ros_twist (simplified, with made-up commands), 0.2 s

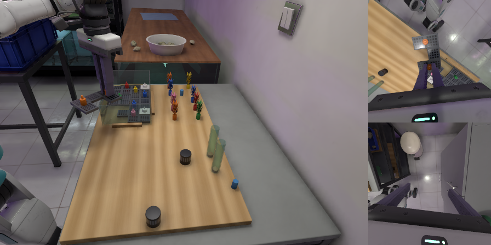R 460 -420 233, 0 0 -100, 0 -100 0, 128. L 285 353 169, 1 -1 -100, -83 55 -1, 14. Base. Camera 542 -206 486, -3 81 -59, 100 8 6

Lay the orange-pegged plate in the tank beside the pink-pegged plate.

right_twist: {linear: {x: 0.000, y: 0.000, z: 0.000}, angular: {x: 0.00, y: 0.00, z: 0.00}}
right_gripper: {position: 0.128}
left_twist: {linear: {x: -0.035, y: 0.222, z: 0.054}, angular: {x: -0.02, y: 0.03, z: 1.62}}
left_gripper: {position: 0.000}
cmd_vel: {linear: {x: 0.000, y: 0.000}, angular: {z: 0.00}}
